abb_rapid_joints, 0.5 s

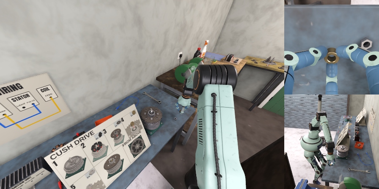R joints 40 39 86 7 48 -121, 420 -373 903, 1 -1 -100, 24 97 0, 16, tips 0 -16 146, 14 8 146, -15 9 146. Torso joints 273. Base. Camera 49 170 1534, 69 -36 -63, -46 -89 0
MoveAbsJ [40.5,39.3,85.7,7.2,48.4,-120.8], vmax, fine, tool0;
g_MoveTo 16.3;
Set_thumb [0.0,-15.6,146.2];
Set_index [13.8,7.9,146.2];
Set_middle [-14.5,8.6,145.9];
Set_torso [272.7];
Set_base [0.0,0.0,0.0];

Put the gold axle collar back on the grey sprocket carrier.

MoveAbsJ [40.3,29.4,82.8,6.1,61.3,-118.8], vmax, fine, tool0;
g_MoveTo 1.5;
Set_thumb [0.0,-5.8,141.3];
Set_index [1.0,0.7,138.9];
Set_middle [-2.2,1.2,139.0];
Set_base [-0.2,0.1,0.0];
